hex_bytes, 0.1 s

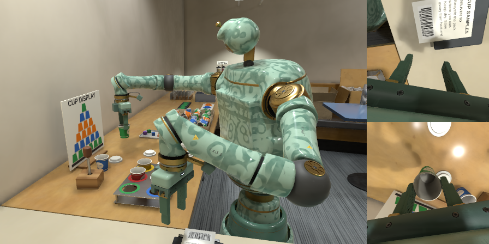R -289 366 1208, 0 100 0, 52 0 -86, 48. L -25 386 552, 0 100 0, -53 0 -85, 57. Base. Camera 518, 0 28 96, 100 1 0

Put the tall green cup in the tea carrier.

7A391D7FD8008008009478008008008008008007B5800800800
